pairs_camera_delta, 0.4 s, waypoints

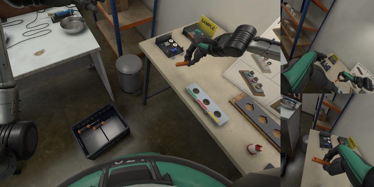R 205 -134 574, -19 49 85, -4 -87 49, 8, tips 15 36 124, 24 57 126, 7 59 125, -10 42 56, -22 42 51. L -110 -251 362, 93 25 28, -5 82 -56, 96, tips 15 12 123, 21 -106 124, 4 -106 125, -13 -107 122, -28 -104 102. Base. Camera 523, 1 -51 -86

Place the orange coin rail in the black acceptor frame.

R: position x=+1 y=+0 z=+0 rotation rx=+0.1 ry=-0.1 rz=+0.1 grip=-8 thumb thumb_x=+1 thumb_y=+12 thumb_z=-4 index index_x=-2 index_y=-8 index_z=-3 middle middle_x=-1 middle_y=-4 middle_z=-2 ring ring_x=+0 ring_y=+0 ring_z=+0 little little_x=+1 little_y=-1 little_z=+1 | L: position x=+1 y=+0 z=+0 rotation rx=+0.0 ry=+0.0 rz=+0.0 | base forward=+6 left=+6 turn_left=+4.2
